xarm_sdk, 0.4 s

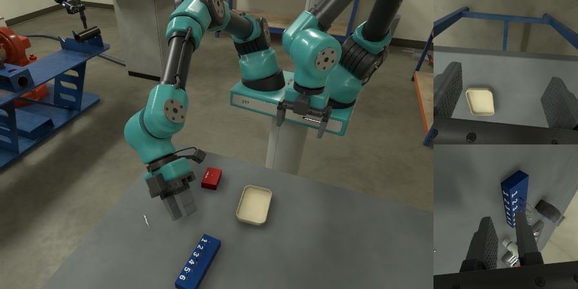R 838 -4 66, 32 63 -70, -13 76 63, 24. L 511 142 138, 0 0 -100, 0 100 0, 94. Camera 1166 261 574, -69 -38 -62, -48 88 0
right.set_servo_cartesian([837.7, -3.8, 66.0, 137.9, 19.1, 172.9])
right.set_gripper_position(215)
left.set_servo_cartesian([510.9, 142.0, 138.0, -180.0, 0.0, 180.0])
left.set_gripper_position(850)

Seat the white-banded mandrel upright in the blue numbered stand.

right.set_servo_cartesian([838.7, -28.7, 66.5, 136.1, -7.7, 143.2])
left.set_servo_cartesian([511.0, 142.0, 138.0, -180.0, 0.0, 180.0])
